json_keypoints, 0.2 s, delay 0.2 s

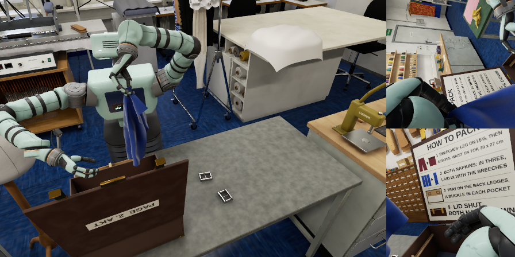R 548 -141 294, -15 87 -46, 99 17 0, 41, tips 12 13 104, 18 66 106, 3 67 105. L 537 28 560, 56 28 -78, -53 85 -8, 0, tips 13 -36 104, 19 -44 106, 4 -38 103. Base. Camera 1250 46 935, -77 20 -61, 27 96 -2
{"right": {"points": [566.1, -246.0, 349.8, 518.0, -146.2, 294.4, 578.5, -135.8, 294.5], "thumb": [12.3, 12.6, 104.4], "index": [17.6, 66.2, 105.5], "middle": [3.3, 66.8, 105.2]}, "left": {"points": [469.8, -4.7, 653.7, 531.7, 36.9, 559.2, 542.3, 20.0, 560.7], "thumb": [12.9, -35.5, 103.9], "index": [18.5, -43.6, 105.9], "middle": [4.0, -37.8, 103.1]}, "base": [0.0, 0.0, 0.000]}

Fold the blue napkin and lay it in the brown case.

{"right": {"points": [560.7, -241.3, 337.9, 513.6, -136.4, 291.9, 574.3, -127.1, 292.0], "thumb": [12.3, 13.3, 104.4], "index": [17.6, 66.4, 105.5], "middle": [3.3, 66.5, 105.2]}, "left": {"points": [455.9, -0.5, 662.7, 530.9, 31.9, 574.3, 537.8, 13.2, 575.5], "thumb": [18.3, -69.5, 82.2], "index": [14.6, -16.7, 90.0], "middle": [4.1, -29.8, 98.4]}}
